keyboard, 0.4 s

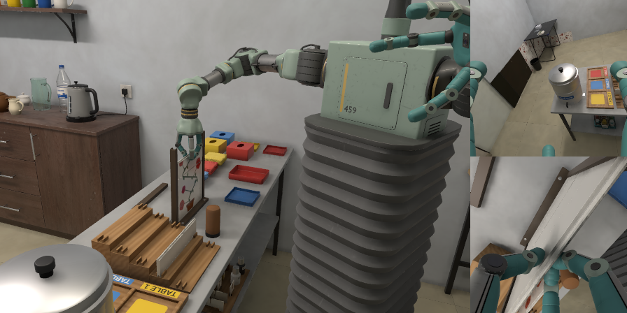R -148 464 1258, 0 100 0, 95 -1 -30, 3, tips 0 -12 145, 4 7 144, -5 7 143. L 239 38 535, -96 29 -4, -9 -15 98, 142, tips 0 82 147, 71 -41 147, -71 -41 147. Base. Camera 694, 1 34 94, 100 -4 0

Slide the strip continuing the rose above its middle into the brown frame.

R> z40 thumb 0 -5 5 index 3 2 6 middle -3 2 6 L> d1
